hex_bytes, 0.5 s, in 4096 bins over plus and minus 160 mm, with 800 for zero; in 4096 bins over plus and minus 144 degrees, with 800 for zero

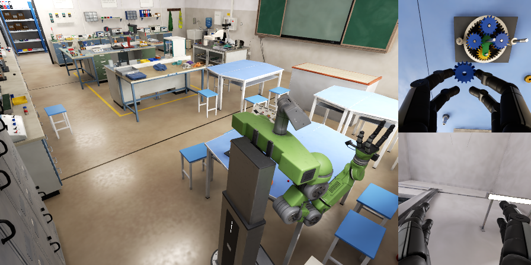R 749 470 803, -5 -99 -11, -89 9 -46, 126, tips 18 -74 147, 18 74 147, -18 74 147, -18 -74 147. L 447 1097 1641, 1 100 -1, -62 1 78, 37, tips 18 26 147, 18 -28 146, -18 -17 144, -18 17 144. Base. Camera 1233, 0 51 86, 100 0 0

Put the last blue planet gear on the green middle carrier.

80380580280080080000080080080080080080080080080080080080093EAC2A148068027F9D25800800800800800800800800800800800800800800800
